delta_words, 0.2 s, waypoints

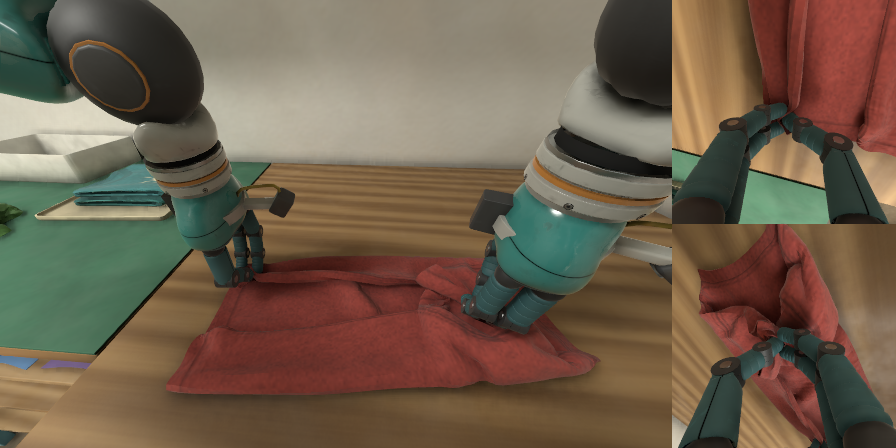R 159 206 153, 6 98 18, -45 19 -87, 0, tips 0 -9 145, 12 1 146, -12 1 147. L -124 227 223, 1 98 20, -2 20 -98, 0, tips 0 7 145, 12 -5 147, -12 -5 147. Base. Head -6 34. Camera 256, 0 57 82, 100 0 0

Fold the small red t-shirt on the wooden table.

R down 3 near 4 tipaway 1 cw 1 open 1t500526485i500480489m500478487 L left 1 down 2 near 1t500472483i500522487m500521488 B500500500
